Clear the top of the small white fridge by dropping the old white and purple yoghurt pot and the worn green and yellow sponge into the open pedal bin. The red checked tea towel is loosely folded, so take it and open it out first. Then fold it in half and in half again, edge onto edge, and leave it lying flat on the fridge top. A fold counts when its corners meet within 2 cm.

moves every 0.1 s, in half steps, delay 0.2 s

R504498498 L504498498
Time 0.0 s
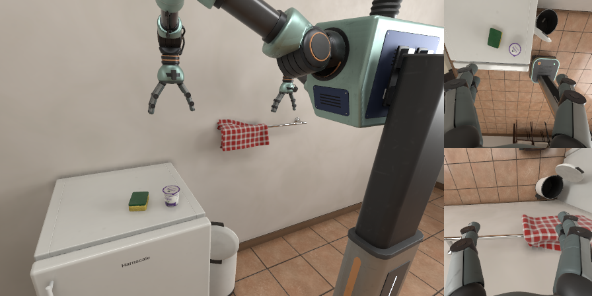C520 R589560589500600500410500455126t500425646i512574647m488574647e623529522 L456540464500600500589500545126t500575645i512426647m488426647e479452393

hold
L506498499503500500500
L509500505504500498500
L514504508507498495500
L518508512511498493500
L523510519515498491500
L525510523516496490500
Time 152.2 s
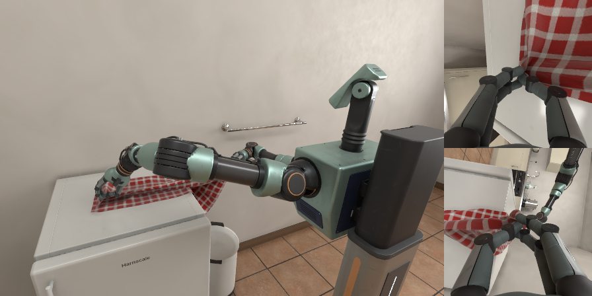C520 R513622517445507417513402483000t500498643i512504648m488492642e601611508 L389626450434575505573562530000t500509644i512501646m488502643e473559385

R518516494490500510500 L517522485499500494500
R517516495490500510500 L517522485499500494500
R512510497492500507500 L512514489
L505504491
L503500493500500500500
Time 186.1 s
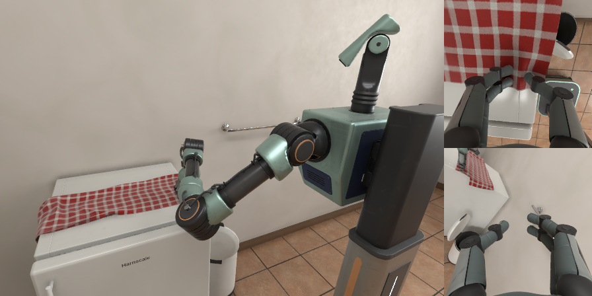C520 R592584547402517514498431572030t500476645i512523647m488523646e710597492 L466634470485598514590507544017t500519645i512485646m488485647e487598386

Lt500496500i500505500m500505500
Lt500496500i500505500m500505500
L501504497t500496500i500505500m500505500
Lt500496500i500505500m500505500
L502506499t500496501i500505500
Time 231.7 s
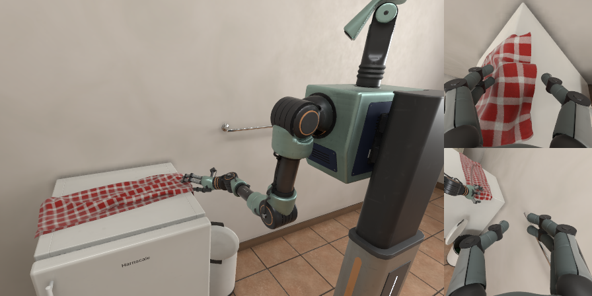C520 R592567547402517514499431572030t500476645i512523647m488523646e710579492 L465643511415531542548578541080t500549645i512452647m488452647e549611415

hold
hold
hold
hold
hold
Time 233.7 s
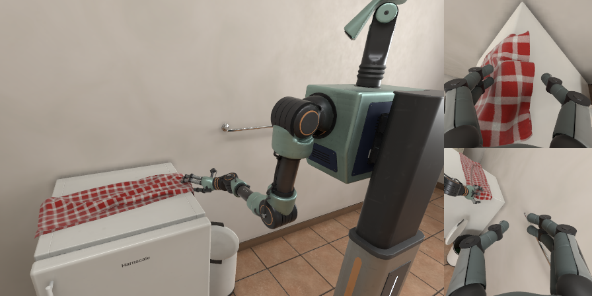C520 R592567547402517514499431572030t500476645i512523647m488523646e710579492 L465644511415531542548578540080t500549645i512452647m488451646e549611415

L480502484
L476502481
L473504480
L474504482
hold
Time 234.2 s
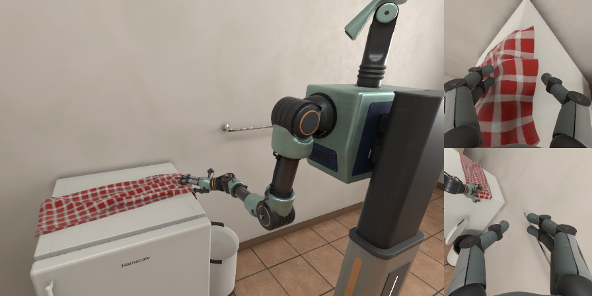C520 R593567547402517514499431572030t500476645i512523647m488523646e710579492 L461644508415531541548577542080t500549645i512452647m488452646e545611413

L494504492
Lm500506501
hold
hold
hold
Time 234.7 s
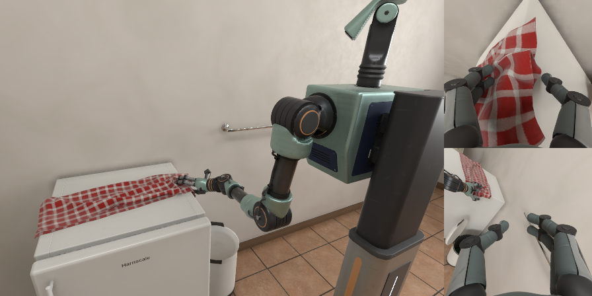C520 R593567547402517514499431572030t500476645i512523647m488523646e709580492 L459644506414531541548577541080t500549645i512452647m488451647e543611412

hold
L495498496503500496500t500496500i500505500m500503500
L491494496506500494500m500501500
L491492496507500492500t500496500i500505500
L494492497507498492500i500505500m500499500
L496492497507498492500t500498500i500505500
L499490498509500491500t500498500i500505500
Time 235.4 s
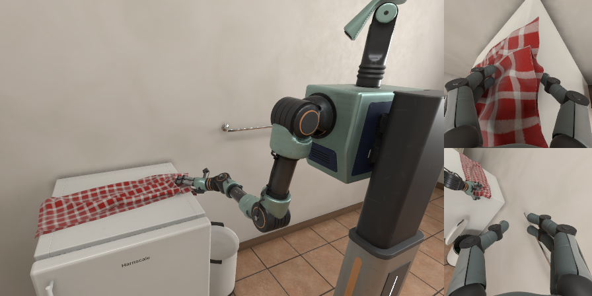C520 R592567547402517514498431572030t500476645i512523647m488523646e710579492 L457643506416533542551574544074t500545645i512457647m488452646e542611411

L501490497507500492500t500496500i500505500
L501490497504498495500t500495500i500505500
L506488499497498506500t500495500i500505500
L514484501488498520500t500495500i500505500
L520482503482500530500t500495500i500505500
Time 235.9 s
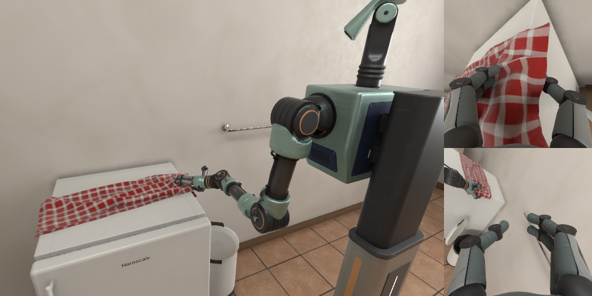C520 R592567547402517514498431572030t500476645i512523647m488523646e710579492 L458640506417535542554570548065t500540646i512464647m488451646e542611410

L522480504479500534500t500495500i500505500
L521482500479500534500t500495500i500505500
L518488499479498534500t500495500i500505500
L515492499481498533500t500495500i500505500
L513494500482500530500t500495500i500505500
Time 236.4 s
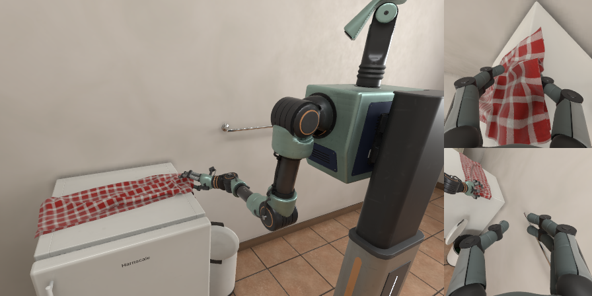C520 R592567547402517514499431572030t500476645i512523647m488523646e710579492 L463636506409517537530589533054t500533646i512471647m488451646e550611414

L511498499483500527500t500495500i500505500
L509500500484500525500t500495500i500505500
L509502500486500521500t500495500i500505500
L506504499489500517500t500495500i500505500
L504504498493500513500t500495500i500505500
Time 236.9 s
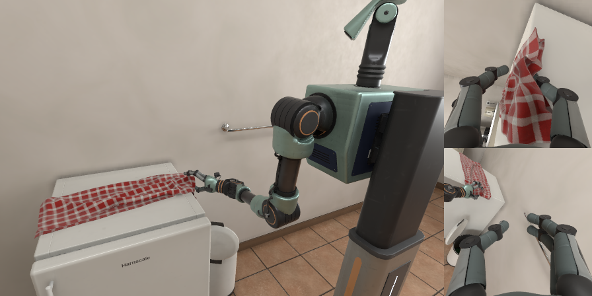C520 R592567547402517514499431572030t500476645i512523647m488523646e710579492 L466636507406500535508598519044t500526646i512478647m488451646e551611417

L502504499494500510500t500495500i500505500
L500504500495500507500t500495500i500505500
L499504498t500495500i500505500
L499504498t500495500i500505500
L499504498500500500500t500495500i500505500
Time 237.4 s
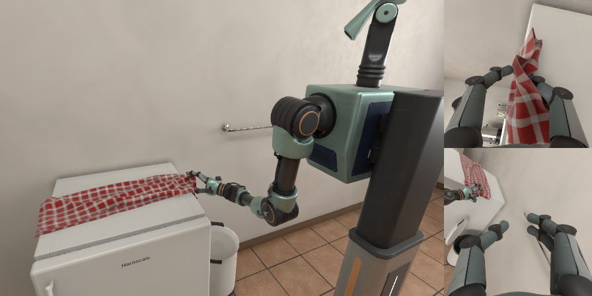C520 R592567547402517514499431572030t500476645i512523647m488523646e710579492 L466637507407494535499599513033t500518646i512485647m488451646e551611419

L499504498t500495500i500506500
L499506498t500495500i500506500
Lt500495500i500506500
Lt500494500i500506500
Lt500494499i500506499
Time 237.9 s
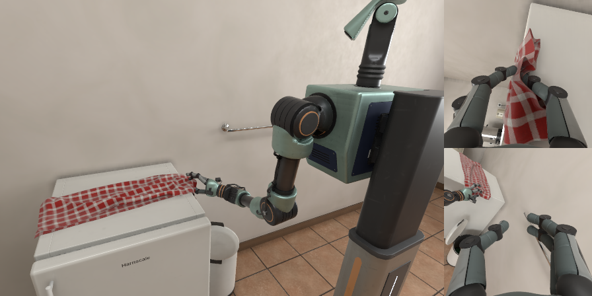C520 R592567547402517514498431572030t500476645i512523647m488523646e710579492 L466639507407494536499599513022t500511646i512493647m488451646e550611419

Lt500494499i500506499
Lt500493499
Lt500493497i500507497m500505500
Lt500481489i500518491m500517499
Lt500470480i500528484m500527497
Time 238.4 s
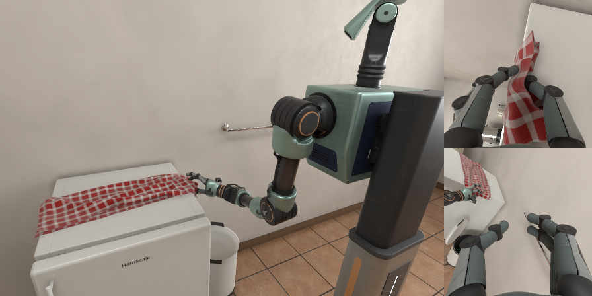C520 R592567547402517514499431572030t500476645i512523647m488523646e710579492 L466638507407494535499599513018t500508647i512493649m488452646e550611419

Lt500468478i500531482m500527496
Lt500469479i500532481m500519496
Lt500471481i500534481
Lt500472481m500508498
Lt500472481
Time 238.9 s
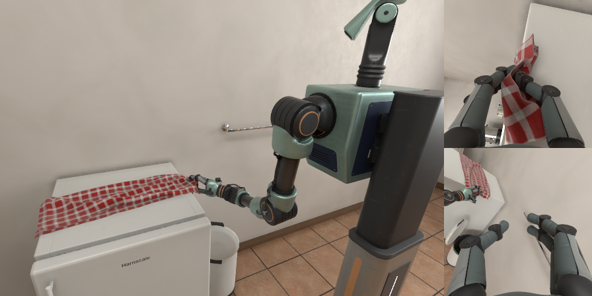C520 R592567547402517514499431572030t500476645i512523647m488523646e710579492 L466638507407494535499599513000t500499643i512490649m488479644e550611419

hold
Lm500507498
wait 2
L502498499497500504500
L503498501495500507500t500481486i500529484m500504499
L503498501494500510500t500504498i500507493m500497501
L503498501494500510500t500526502i500486496m500491502
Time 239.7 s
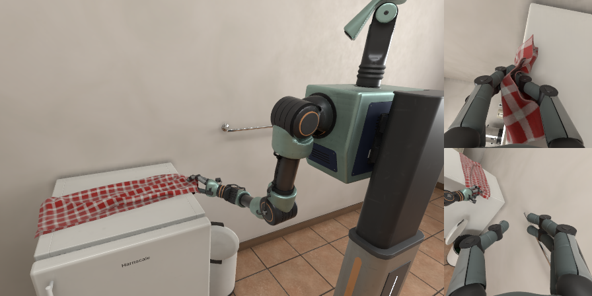C520 R592567547402517514499431572030t500476645i512523647m488523646e710579492 L466638508407493536497599511000t500498643i512489650m488480644e550610420

L504498500494500510500t500530503i500480497m500490503
L507500501495500507500t500535503i500477498m500491502
L508502502495500507500t500517501i500487500m500496501
L509502504494500510500t500506500i500496500
L506502503494500510500
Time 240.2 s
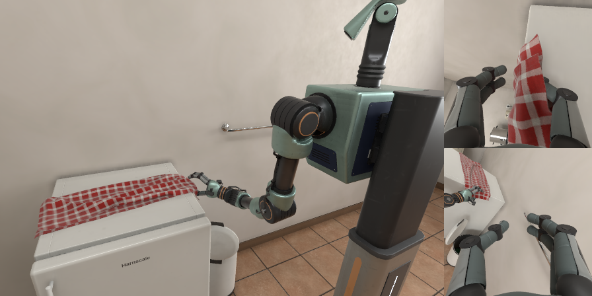C520 R592567547402517514499431572030t500476645i512523647m488523646e710579492 L468639509408487536489599506046t500533645i512469646m488470646e549610422

L504502503495500507500
L503502501495500507500
L502502499494500510500
L502502499494500510500
L502500499496500509500
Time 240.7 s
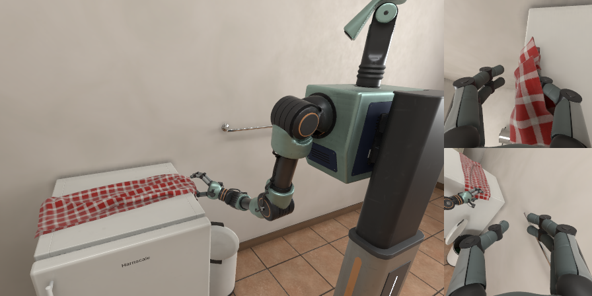C520 R592567547402517514499431572030t500476645i512523647m488523646e710579492 L469639510409481537480598501045t500532645i512469646m488470646e548610424

L500500500496500505500
L499502498
L496502497
L496504497
hold
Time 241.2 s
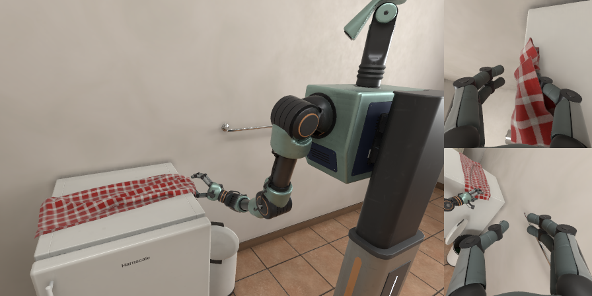C520 R592567547402517514499431572030t500476645i512523647m488523646e710579492 L469640510410479538476597498045t500532645i512469646m488470646e547609426

hold
hold
L495502496499500503500
L490504494497500506500
L488500495495500507500
L491496496495500507500
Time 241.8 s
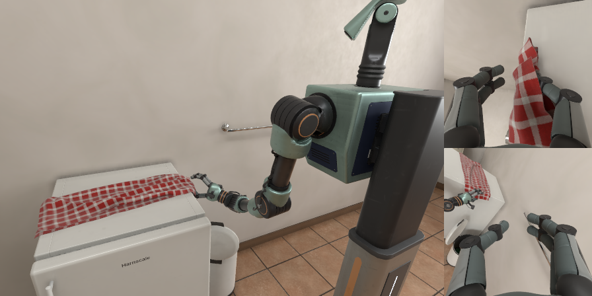C520 R592567547402517514499431572030t500476645i512523647m488523646e710579492 L469641510410478538475597497045t500532645i512469646m488470646e545609427

L493490495496500509500
L494484497496500509500
L495482498
L496482497498500501500
L497484495
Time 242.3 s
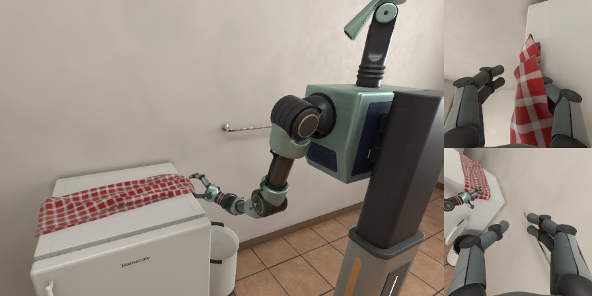C520 R592567547402517514499431572030t500476645i512523647m488523646e710579492 L467639509412473539468594493045t500532645i512469646m488470646e544609426

L500484496
hold
L499496498
hold
hold
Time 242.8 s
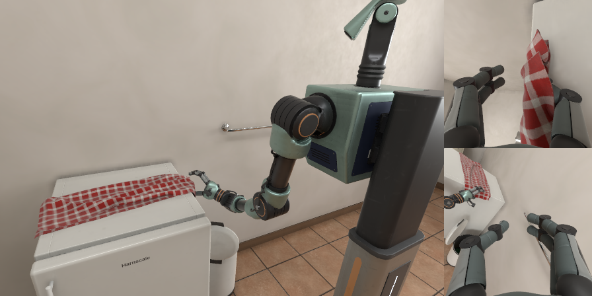C520 R592567547402517514498431572030t500476645i512523647m488523646e710579492 L466636509412473539468594492045t500532645i512469646m488470646e545610424

hold
L501496497505500493500t500497500i500503500m500503500
L503496496510500485500t500488500i500511500m500511500
L504496498513500482500t500497500i500501500m500501500
L504498498511500483500t500491498i500507499m500507499
L504498500511500483500t500497500i500503500m500503500
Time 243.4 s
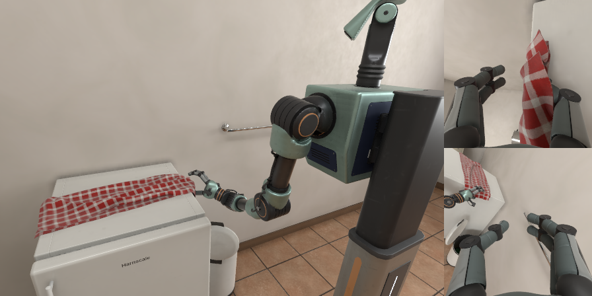C520 R592567547402517514499431572030t500476645i512523647m488523646e710579492 L466636509410477538474597496034t500526646i512474646m488475647e547610423

L504500500511500483500t500496500i500504500m500505500
L505498502511500483500t500498501i500504501m500504501
L505498502514500483500t500493498i500505499m500505499
L505496502514500483500t500481492i500515495m500514495
L507496501511500483500t500495499i500504499m500504499
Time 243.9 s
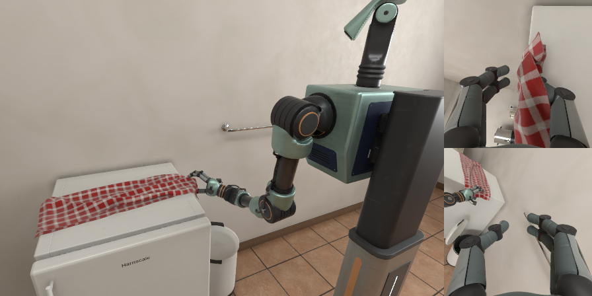C520 R592567547402517514498431572030t500476645i512523647m488523646e710579492 L467636509408487536489599506026t500522645i512478646m488479647e550610421

Lt500505502i500498501m500497501
L501498497503500496500
hold
L499498498t500503501i500498501
hold
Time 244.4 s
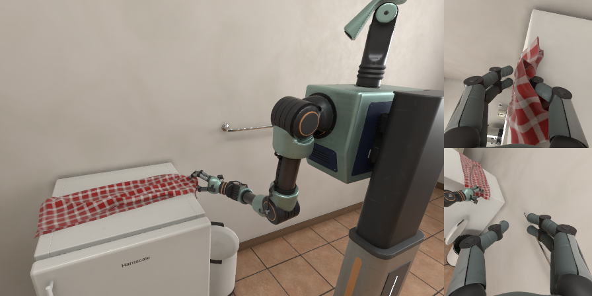C520 R592567547402517514499431572030t500476645i512523647m488523646e710579492 L469636510407495535499599513019t500518645i512482646m488482646e552610421

hold
hold
hold
hold
hold
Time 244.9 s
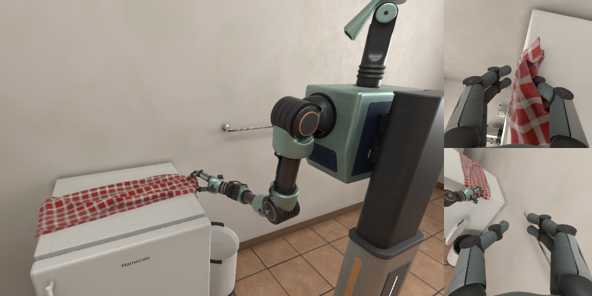C520 R592567547402517514499431572030t500476645i512523647m488523646e710579492 L469636510407494535499599513022t500520645i512481647m488481646e552610421

hold
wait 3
L504500498t500495500i500505500m500504500
L508504498
L510506497t500495500i500505500
L508504498t500495500i500505500m500504500
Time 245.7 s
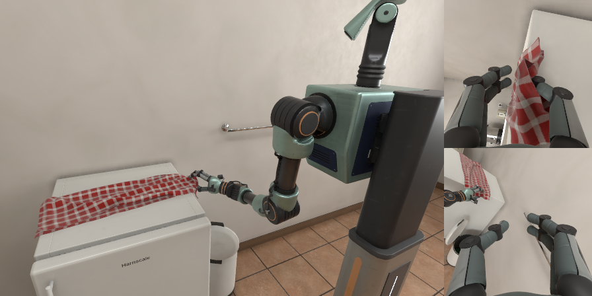C520 R592567547402517514498431572030t500476645i512523647m488523646e710579492 L469636510407494535499599513016t500517645i512484647m488484646e553610421

L504504498t500495500i500505500m500504500
L502506499t500495500i500505500m500504500
L499506498t500495500i500505500m500504500
L499504498t500495500i500505500m500504500
Lt500495500i500506500m500504500
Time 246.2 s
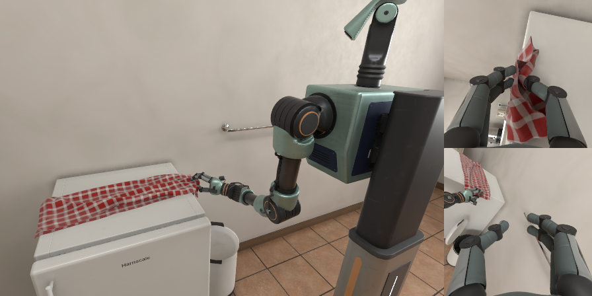C520 R592567547402517514499431572030t500476645i512523647m488523646e710579492 L471638510407494535499599513004t500510646i512490647m488489646e553610421

Lt500495500i500506500m500504501
L501498497t500494499i500507499m500505500
Lt500493499m500506500
Lt500498499i500504498m500507499
Lm500508499
Lt500484492i500514494m500512494
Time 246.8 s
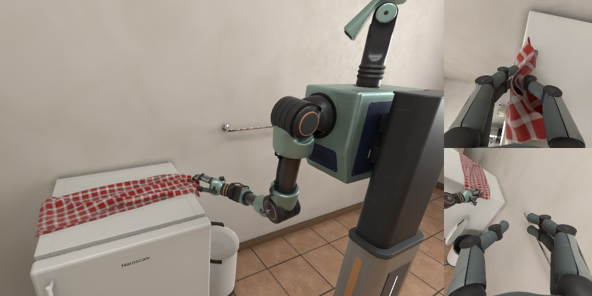C520 R592567547402517514499431572030t500476645i512523647m488523646e710579492 L471638510407494535499599513000t500508647i512493649m488492648e553610421

Lt500472484i500523489m500520489
Lt500464476i500530483m500527483
Lt500465476
Lm500526484
hold
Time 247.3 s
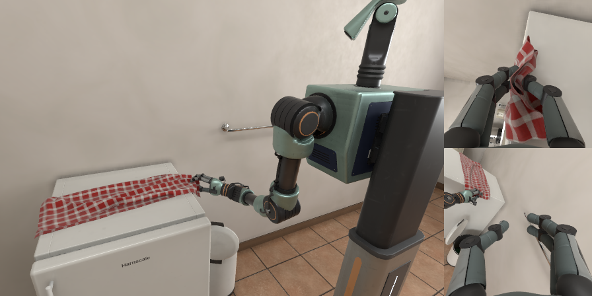C520 R592567547402517514499431572030t500476645i512523647m488523646e710579492 L471638510407494535499599513000t500506646i512494648m488495647e553610421

hold
L499496498t500467477i500529483
L499492498t500475484i500521488m500518489
L501492497t500494494i500504495m500503496
L501494497t500508499i500493499m500492499
L497496499t500510500i500491499m500490500
L496498502t500511501i500490500m500490501
